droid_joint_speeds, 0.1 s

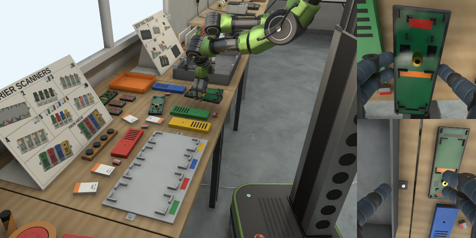R joints 10 -11 98 -40 -86 -91, 376 -344 107, 0 0 -100, 12 99 0, 65, tips 0 -42 145, 12 41 146, -12 41 146. L joints -38 19 55 42 -68 90, 430 -140 62, 0 0 -100, -40 -92 0, 53, tips 0 35 145, 12 -35 147, -12 -35 147. Torso joints 816. Base. Camera 510 1005 623, 1 -86 -52, -100 -2 0

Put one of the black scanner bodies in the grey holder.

[0.00, 0.00, 0.00, 0.00, 0.00, 0.00, 0.48, 0.000, 0.000, 0.000, 0.000, 0.000, 0.000, 0.000, 0.000, 0.000, 0.00, 0.00, 0.00, 0.00, 0.00, 0.00, 0.69, 0.000, 0.000, 0.000, 0.000, 0.000, 0.000, 0.000, 0.000, 0.000, 0.000, 0.000, 0.000, 0.00]
